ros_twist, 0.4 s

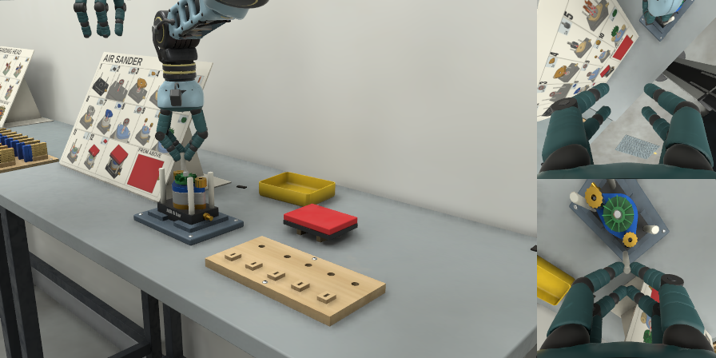R 420 16 995, 0 0 -100, -75 66 0, 4, tips 19 -10 131, 19 11 131, -19 6 130, -19 -6 130. L 373 191 1213, 0 0 -100, -79 -61 0, 44, tips 19 30 131, 19 -30 131, -19 -31 131, -19 30 131. Base. Camera -198 -835 1258, 67 68 -29, 71 -70 -1

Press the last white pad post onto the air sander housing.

right_twist: {linear: {x: -0.001, y: -0.003, z: -0.003}, angular: {x: 0.00, y: 0.00, z: 0.00}}
right_gripper: {position: 0.000}
right_thumb: {thumb_x: 0.000, thumb_y: 0.000, thumb_z: 0.000}
right_index: {index_x: 0.000, index_y: 0.000, index_z: 0.000}
right_middle: {middle_x: 0.000, middle_y: 0.000, middle_z: 0.000}
right_ring: {ring_x: 0.000, ring_y: 0.000, ring_z: 0.000}
left_twist: {linear: {x: 0.000, y: 0.000, z: 0.000}, angular: {x: 0.00, y: 0.00, z: 0.00}}
left_gripper: {position: 0.044}
left_thumb: {thumb_x: 0.000, thumb_y: 0.000, thumb_z: 0.000}
left_index: {index_x: 0.000, index_y: 0.000, index_z: 0.000}
left_middle: {middle_x: 0.000, middle_y: 0.000, middle_z: 0.000}
left_ring: {ring_x: 0.000, ring_y: 0.000, ring_z: 0.000}
cmd_vel: {linear: {x: 0.000, y: 0.000}, angular: {z: 0.000}}
